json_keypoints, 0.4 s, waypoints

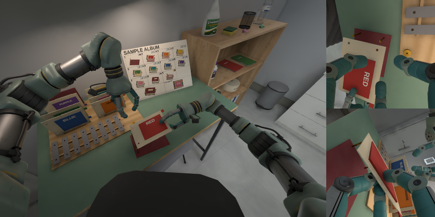R 453 25 101, -45 88 -16, 67 45 60, 0, tips 0 -7 146, 10 6 147, -6 2 145. L 456 176 166, -23 -12 -97, 39 90 -21, 45, tips 0 30 147, 26 -15 146, -26 -15 147. Base. Camera 107 5 560, 68 4 -73, 5 -100 0
{"right": {"points": [506.2, -80.5, 120.1, 445.8, 20.6, 94.9, 459.4, 29.7, 107.0], "thumb": [0.0, -6.9, 145.6], "index": [9.5, 6.2, 146.8], "middle": [-5.9, 2.1, 145.3]}, "left": {"points": [483.9, 190.2, 282.0, 469.1, 204.5, 159.5, 443.7, 146.7, 172.8], "thumb": [0.0, 30.4, 146.9], "index": [26.0, -15.0, 146.4], "middle": [-26.5, -14.9, 146.6]}, "base": [0.0, 0.0, 0.000]}

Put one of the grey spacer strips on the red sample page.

{"right": {"points": [507.9, -84.6, 115.6, 438.9, 10.7, 85.1, 467.0, 29.2, 104.0], "thumb": [0.0, 12.4, 133.5], "index": [-18.0, -10.2, 125.4], "middle": [18.1, -9.7, 126.4]}, "left": {"points": [495.3, 237.9, 186.5, 476.4, 263.9, 66.5, 499.8, 203.4, 67.2], "thumb": [0.0, 31.0, 146.8], "index": [25.6, -14.7, 146.3], "middle": [-26.3, -14.7, 146.6]}, "base": [-0.1, 0.0, 0.000]}
